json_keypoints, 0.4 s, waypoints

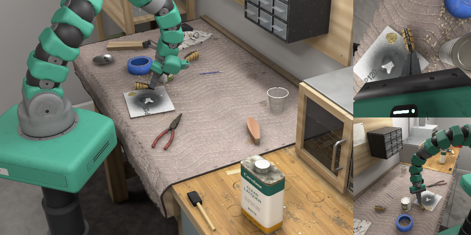R 518 -118 31, 0 43 -90, 100 2 0, 1. Camera -1072 -898 980, 78 34 -53, 36 -93 -7
{"arm": {"points": [518.7, -169.1, 139.8, 507.4, -117.8, 31.4, 528.7, -117.4, 31.5]}}

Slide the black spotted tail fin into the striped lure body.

{"arm": {"points": [518.5, -169.6, 139.8, 500.4, -118.4, 31.3, 535.9, -117.6, 31.6]}}
